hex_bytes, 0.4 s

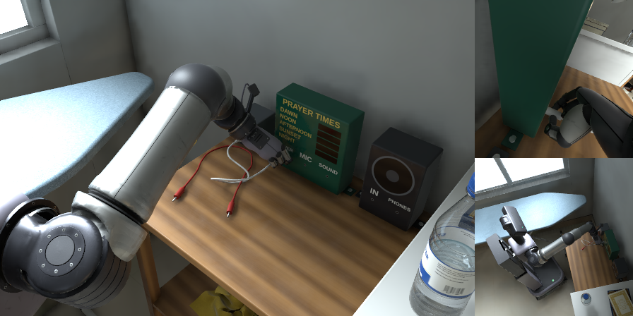R 91 674 824, 38 87 32, 65 0 -76, 0, tips 12 32 89, 15 49 92, 5 38 53, -8 36 47. Base. Camera 1473, -1 63 78, 100 1 0

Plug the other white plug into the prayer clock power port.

7BC8227DD800800800FFF800800800800800800800800800800800800800800800
